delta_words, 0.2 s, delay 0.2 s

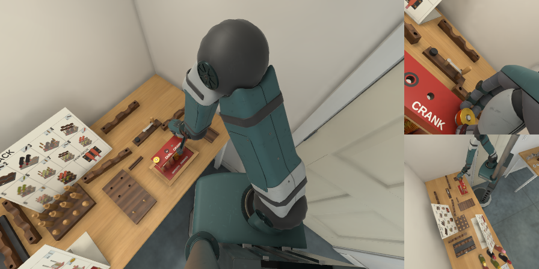R -102 732 361, 6 100 6, -73 0 68, 18, tips 12 28 124, 23 61 125, 6 61 124. Base. Head 4 64. Camera 929, 0 90 44, 100 0 0

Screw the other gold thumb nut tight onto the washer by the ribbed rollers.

R right 2 down 2 tipnear 6 cw 13 tipleft 7 close 15t508530488i497483493m500487493 B500500500 E500500
